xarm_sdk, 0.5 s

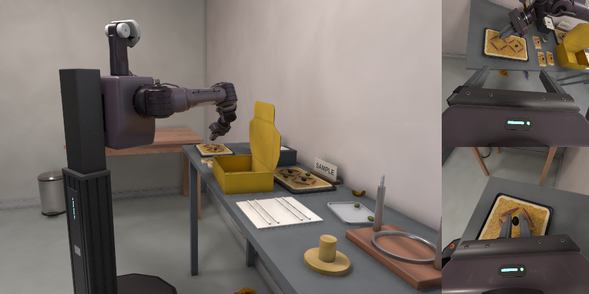R 671 71 70, 15 70 -70, 98 -22 -1, 15. L 471 227 233, 42 -66 -62, -65 -70 31, 110. Base. Camera -643 -1140 394, 74 64 -21, 66 -75 1
right.set_servo_cartesian([671.2, 71.4, 69.8, -179.6, -45.6, 77.2])
right.set_gripper_position(113)
left.set_servo_cartesian([471.1, 227.0, 232.7, 153.7, -46.2, -23.3])
left.set_gripper_position(850)
base.move(0.0, 0.0, 0.0)

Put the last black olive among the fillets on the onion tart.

right.set_servo_cartesian([671.7, 81.0, 37.4, -180.1, -46.0, 77.9])
right.set_gripper_position(198)
left.set_servo_cartesian([470.9, 226.2, 233.0, 153.7, -46.2, -23.4])
